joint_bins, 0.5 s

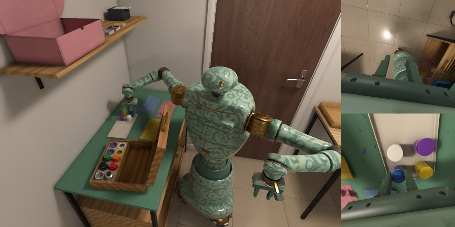R joints 99 128 -103 99 -117 89 -86, 148 -666 829, -2 0 -100, 50 -86 -1, 31. L joints 120 91 -98 136 138 -120 108, 344 369 947, 0 0 -100, 37 -93 0, 41. Torso joints 235. Base. Camera 944 355 1750, -63 -50 -60, -61 79 -2

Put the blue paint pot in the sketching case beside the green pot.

106 133 176 135 133 164 115 1 128 128 128 128 127 128 128 96 128 128 128 128
